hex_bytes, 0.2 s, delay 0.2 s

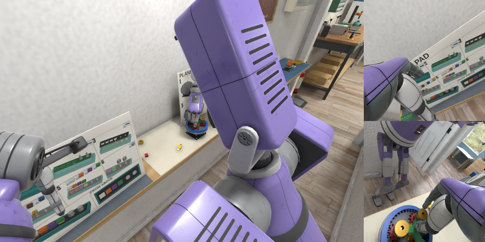R 85 564 735, -1 100 0, -21 -1 -98, 18, tips 15 24 125, 15 70 126, 6 44 74, -10 40 66. L -277 370 227, 0 100 0, 76 0 -65, 96, tips 15 12 123, 21 -106 124, 4 -106 125, -13 -107 122. Base. Camera 1544, 2 61 80, 100 -3 0

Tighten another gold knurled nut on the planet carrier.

800800800800800800E737FF8268008017DC801800800800800800800800800800800800800000800800800800800800800800800800800800800800800
